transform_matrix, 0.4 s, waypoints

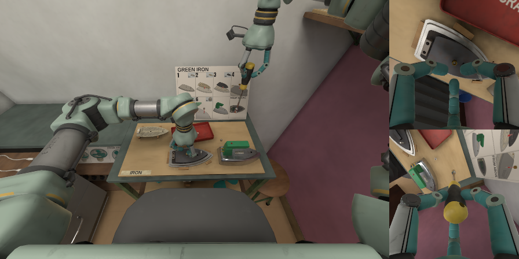R 595 -205 336, 0 0 -100, 61 -79 0, 25, tips 0 -19 144, 18 11 144, -17 10 144. L 420 35 75, 0 0 -100, 90 -44 0, 23, tips 0 20 132, 17 -9 132, -17 -10 132. Base. Camera 106 -1 562, 67 0 -75, 0 -100 0
right matrix: 0.791 0.611 -0.002 0.595 0.611 -0.791 -0.001 -0.205 -0.002 -0.001 -1.000 0.336; gripper: 0.025; thumb: 0.000 -0.019 0.144; index: 0.018 0.011 0.144; middle: -0.017 0.010 0.144
left matrix: 0.441 0.898 0.005 0.420 0.898 -0.441 0.004 0.035 0.006 0.002 -1.000 0.075; gripper: 0.023; thumb: 0.000 0.020 0.132; index: 0.017 -0.009 0.132; middle: -0.017 -0.010 0.132
base: 0.000 0.000 0.000

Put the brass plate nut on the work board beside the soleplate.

right matrix: 0.791 0.611 -0.002 0.594 0.611 -0.791 -0.001 -0.204 -0.002 -0.001 -1.000 0.336; gripper: 0.010; thumb: 0.000 0.004 0.131; index: -0.018 -0.007 0.115; middle: 0.017 -0.007 0.118
left matrix: 0.441 0.898 0.003 0.418 0.898 -0.441 -0.004 0.034 -0.002 0.005 -1.000 0.036; index: 0.017 -0.010 0.132
